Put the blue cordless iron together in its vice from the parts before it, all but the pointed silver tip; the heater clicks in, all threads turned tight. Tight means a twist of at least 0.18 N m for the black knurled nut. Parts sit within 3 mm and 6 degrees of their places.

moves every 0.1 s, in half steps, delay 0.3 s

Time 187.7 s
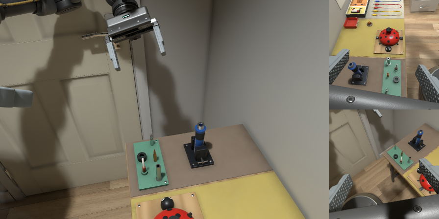C539 R442545310527564572595493469110e434515203 L482571379526558423404525487110e413551461

hold
R500494500 L500494500
R500482500e500482500 L500482500e500482500
R500464500e500464500 L500464500e500464500
R498450499e500452500 L500450500e500452500
R498444499e498448499 L498444499e503450499
R498446499e498450499 L498446499e503452499
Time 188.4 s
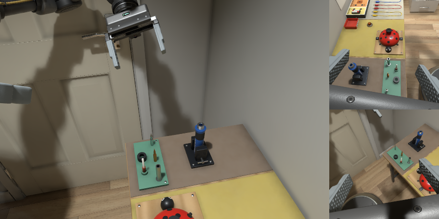C539 R442542310527564572595494469110e434514203 L482569379526558423404525487110e413550461

R500454500e500454500 L500454500e500454500
R500456500e500456500 L500456500e500454500
R500458500e500458500 L500458500e500456500
R500466500e502464501 L500466500e497462501
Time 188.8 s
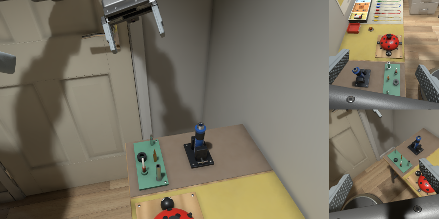C539 R442532310527564572595493469110e434504203 L482558379526558423404525487110e413540461

Re504478500 L498482499e497474501
R500496500 L500494500
R500500500
hold
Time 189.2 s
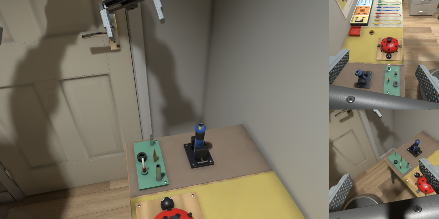C539 R442524310527564571595493469110e434495203 L482551379526558423404525487110e413532461

hold
hold
B500500496
B500500483
